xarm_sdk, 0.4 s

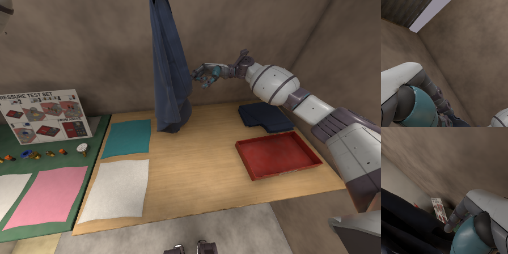R 705 -107 359, -66 72 -21, 74 67 1, 37, tips 21 18 153, 21 98 155, 9 54 93. L 636 30 686, 18 -69 -70, -18 68 -71, 0, tips 20 -47 154, 31 -64 155, 6 -61 154. Base. Camera 158 -9 695, 64 -7 -77, -12 -99 0
right.set_servo_cartesian([704.7, -107.5, 359.1, 178.3, -77.9, 133.9])
right.set_gripper_position(266)
right.move_thumb(21.0, 18.4, 153.4)
right.move_index(21.4, 97.8, 155.1)
right.move_middle(8.9, 54.3, 93.2)
left.set_servo_cartesian([636.3, 29.7, 686.3, -134.8, 0.0, -165.0])
left.set_gripper_position(0)
left.move_thumb(20.4, -47.0, 153.7)
left.move_index(31.3, -63.8, 155.4)
left.move_middle(6.1, -61.0, 154.2)
base.move(0.0, 0.0, 0.0)

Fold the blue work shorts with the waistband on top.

right.set_servo_cartesian([704.4, -107.5, 359.3, 178.2, -77.9, 134.0])
right.set_gripper_position(268)
right.move_thumb(21.1, 18.1, 153.4)
right.move_index(20.7, 98.6, 155.0)
right.move_middle(8.9, 54.3, 93.3)
left.set_servo_cartesian([635.9, 29.9, 687.2, -134.7, 0.1, -165.0])
left.move_thumb(24.9, -80.2, 139.4)
left.move_index(28.1, -40.3, 144.4)
left.move_middle(6.8, -51.7, 149.3)
base.move(0.1, 0.0, 0.0)
